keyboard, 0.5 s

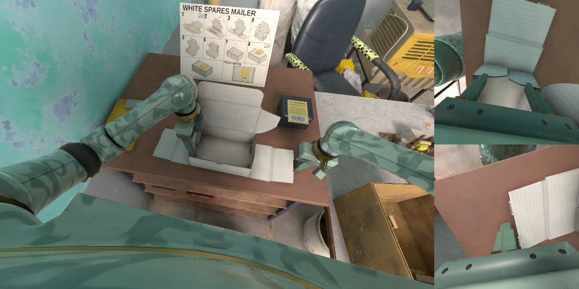R 294 597 264, -16 99 4, -96 -17 23, 0. L -80 531 343, 7 100 -3, 23 2 97, 80. Base. Head 13 59. Camera 613, 0 86 51, 100 0 0

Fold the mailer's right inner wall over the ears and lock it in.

R> a15 r18 w4 i2 j11
